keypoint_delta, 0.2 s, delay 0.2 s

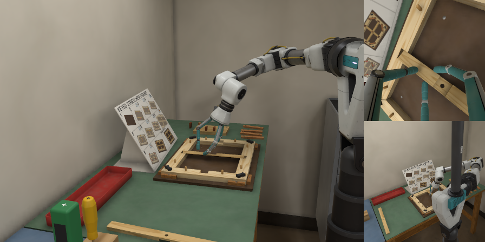R 81 509 1330, -44 90 3, 85 43 -29, 36, tips 0 -22 200, 23 17 201, -18 12 199. Base. Camera 556, -1 27 96, 100 2 0

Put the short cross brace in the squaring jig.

R501501501489494503510505496t500493500i503498498m492504500 B500500500
